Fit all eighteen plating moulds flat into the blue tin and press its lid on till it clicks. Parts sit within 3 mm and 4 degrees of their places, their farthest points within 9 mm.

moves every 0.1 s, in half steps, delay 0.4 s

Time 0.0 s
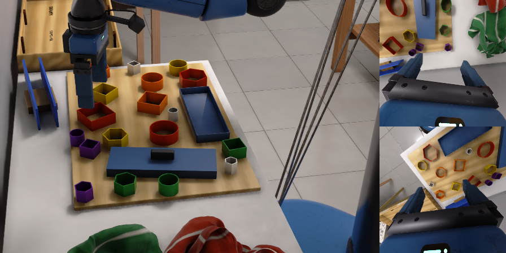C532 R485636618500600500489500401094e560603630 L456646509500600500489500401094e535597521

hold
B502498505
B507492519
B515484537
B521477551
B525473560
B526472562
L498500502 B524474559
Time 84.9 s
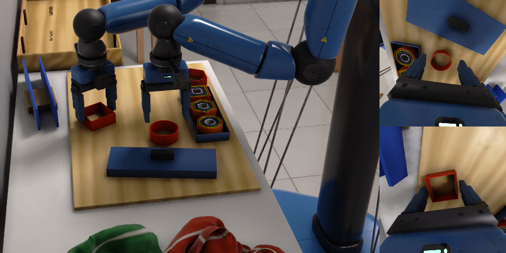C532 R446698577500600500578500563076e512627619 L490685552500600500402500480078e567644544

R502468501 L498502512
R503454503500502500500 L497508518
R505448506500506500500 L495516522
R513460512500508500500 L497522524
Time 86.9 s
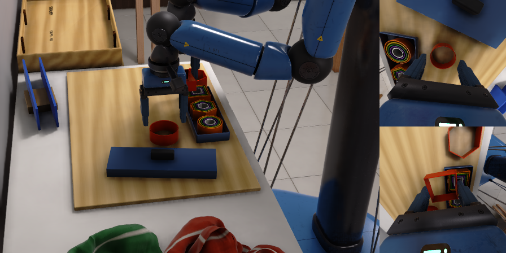C532 R499686602499600500596501528068e559644649 L488692559500600500402500481078e566643545

hold
R500500500
hold
R500500500
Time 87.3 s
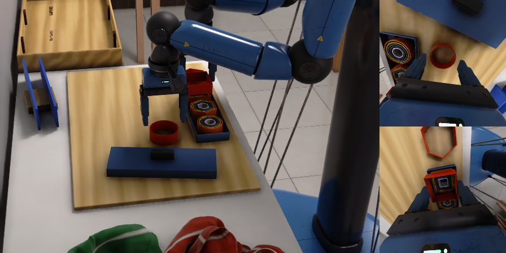C532 R508687603500600500598500520068e566644656 L488692559500600500402500481078e566643545

R500506500 L500504500
R500514500 L500508500
R500522500 L500514500
R500530500 L500518500
R500530500 L500520500
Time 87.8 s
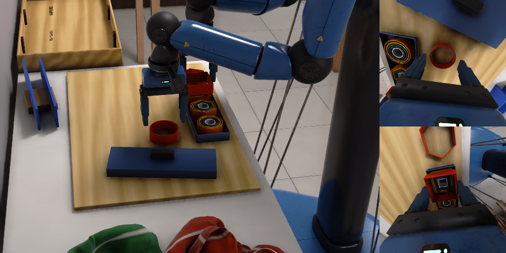C532 R508688603500600500598500520068e566644656 L488692559500600500402500481078e566643545

R500526500 L502518501
R500518500 L500512500
R500510500 L500506500
R500504500 L500502500
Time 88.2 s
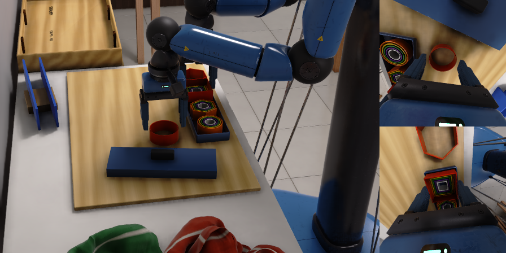C532 R508693603500600500598500520068e567643656 L488695559500600500402500481078e566643545

hold
R500502500500500500510 L500500500500500500487
R500502500500500500508
hold
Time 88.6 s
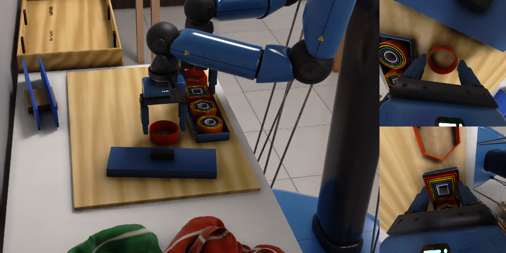C532 R508697603500600500598500520068e567643657 L488698559500600500402500481078e567643545

hold
hold
hold
R502486501 L500490500
R502466501 L500474500
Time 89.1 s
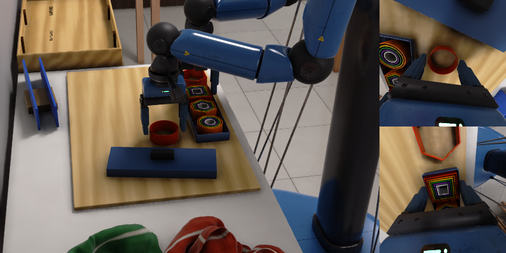C532 R508697603500600500598500520078e567643657 L488698559500600500402500481072e567643545

R499462504 L502460501500498500497
R498474512500500500503 L504450501500494500506
R499488525 L510454503500490500500
R498494535500498500500 L518470503500486500500
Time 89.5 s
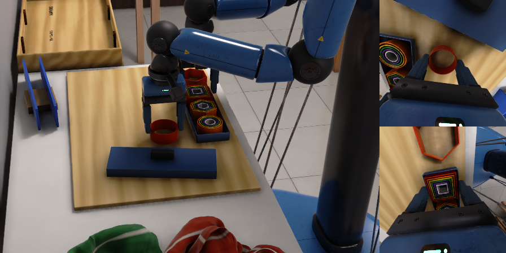C532 R508695603500600500598500520076e567643657 L488696559500600500402500481068e567643545

R497498545 L534486506500480500500
R494500553500498500500 L549492511500472500500
R495500555 L564496516500468500500
R495500555 L576500517500468500500
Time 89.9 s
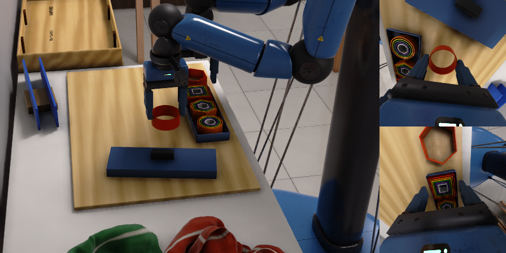C532 R508690607500600500598500520077e568643657 L490687560500600500403500475067e567643545

R494502553500498500500 L575504515500468500500
R495506544 L563508513501468498500
R496508532502498501500 L547508510501474498500
R498508520 L529508507500482500500
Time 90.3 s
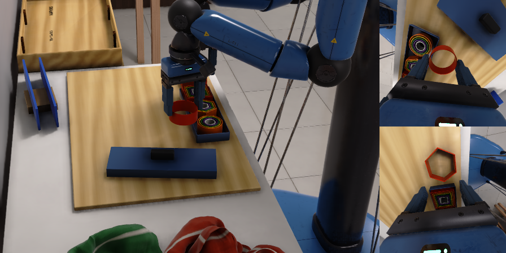C532 R507690618500600500598500521079e574642658 L502685562499600500411499455067e576644543

R499504510 L515506505500490500500
R499502504
hold
hold
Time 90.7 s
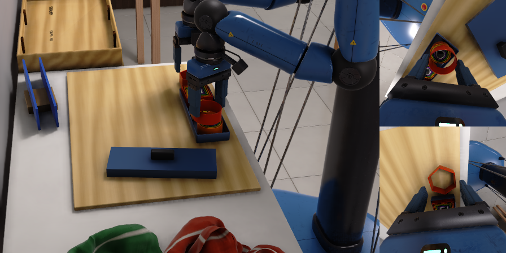C532 R506691627500600499597500523079e579641657 L514686565500600500421500438067e588644539

hold
R500502500 L500506500
R500506500 L500514500
R500514500 L500524500
R500520500 L500530500
